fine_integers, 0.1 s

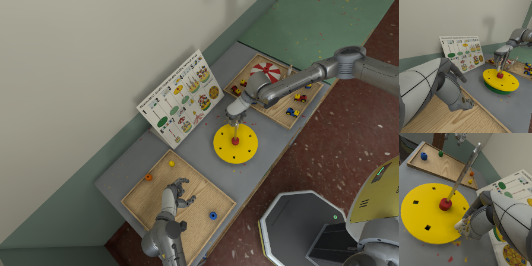R 625 -64 99, -3 3 -100, 45 89 1, 8, tips 15 32 134, 17 64 136, 7 48 68, -12 47 60. L 568 313 173, -15 -64 -75, -89 41 -18, 31, tips 13 -18 134, 17 -84 135, 7 -47 80, -11 -44 71. Base. Camera 340 355 1013, 38 -27 -89, -75 -65 -13
62513,-6395,9889,-7247,-30174,-269,838,1545,3179,13430,1698,6436,13594,705,4839,6786,-1151,4685,6026,56791,31338,17255,13085,-21999,6926,3133,1320,-1784,13409,1670,-8377,13525,698,-4696,7980,-1070,-4354,7136,0,0,0

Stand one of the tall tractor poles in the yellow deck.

62453,-6435,10550,-7243,-30185,-269,1457,1446,2632,13329,1599,7134,13492,702,4787,7028,-1152,4589,6277,56780,31319,17268,13088,-22003,6921,3154,1353,-1787,13413,1672,-8393,13593,700,-4696,7990,-1069,-4354,7145,1,1,-1
